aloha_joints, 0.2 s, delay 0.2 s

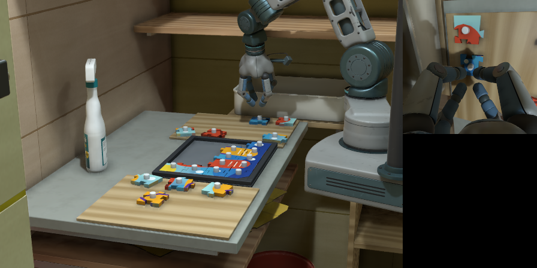R joints 63 -61 19 110 19 46 -78, 511 -242 88, 6 -23 -97, 47 86 -18, 24, tips 0 -21 157, 21 0 157, 0 21 157, -21 0 158. Torso joints 550. Base. Camera -466 1528 614, 53 -79 -30, -83 -55 -2
[1.097, -1.070, 0.332, 1.918, 0.333, 0.799, -1.361, 0.15, 0.000, -0.021, 0.157, 0.021, 0.000, 0.157, 0.000, 0.021, 0.157, -0.021, 0.000, 0.158, 0.550, 0.000, 0.000, 0.000]

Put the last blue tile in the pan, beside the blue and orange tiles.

[1.098, -1.070, 0.343, 1.924, 0.332, 0.781, -1.356, 0.15, 0.000, -0.021, 0.157, 0.021, 0.000, 0.157, 0.000, 0.021, 0.157, -0.021, 0.000, 0.157, 0.550, 0.000, 0.000, 0.000]
